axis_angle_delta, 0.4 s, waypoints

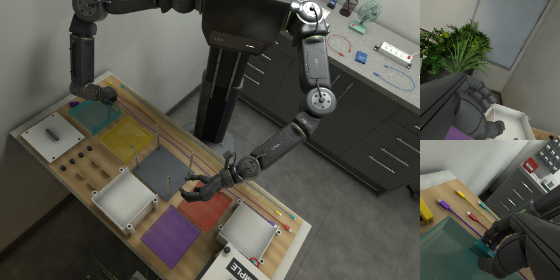R 228 -503 45, -1 -1 -100, -89 47 0, 14, tips 13 25 104, 23 51 104, 6 52 103, -8 36 47, -19 35 43. L 634 -78 261, -16 -89 -42, -98 18 0, 28, tips 13 -19 104, 20 -59 105, 5 -60 105, -9 -34 55, -18 -33 50. Base. Camera 912 -64 1010, -52 4 -85, -15 98 14

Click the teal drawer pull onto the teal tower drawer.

right position: 0.0 0.0 1.5; gripper: 2.6; thumb: 0.0 -0.3 0.0; index: -0.3 1.0 0.2; middle: -0.1 1.0 0.3; ring: 0.0 -0.2 0.7; little: 0.1 -0.3 0.5
left position: 0.0 0.0 0.0; rotation: -0.92 -0.38 -0.10 0.1; gripper: 2.8; thumb: 0.0 0.0 0.0; index: 0.0 -0.1 0.1; middle: 0.0 -0.1 0.0; ring: 0.0 0.0 0.0; little: 0.1 0.0 -0.1
base: 0.0 0.0 0.0
